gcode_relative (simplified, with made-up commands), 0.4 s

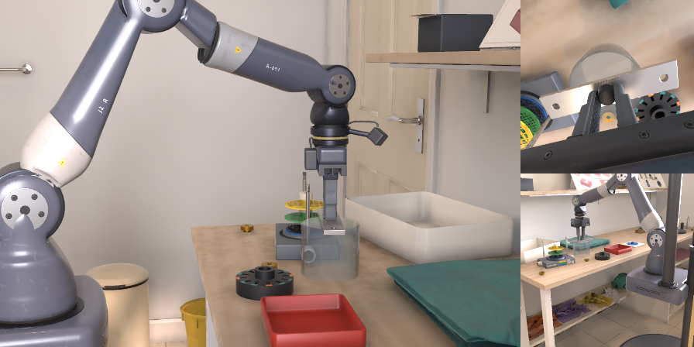R 572 50 121, 1 0 -100, -26 -97 0, 20. Camera 162 -1097 391, 24 96 -16, 97 -24 0

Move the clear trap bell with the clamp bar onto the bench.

G91 G1 X0.0 Y0.4 Z-6.1 A0.0 B0.0 C0.0 S0.5
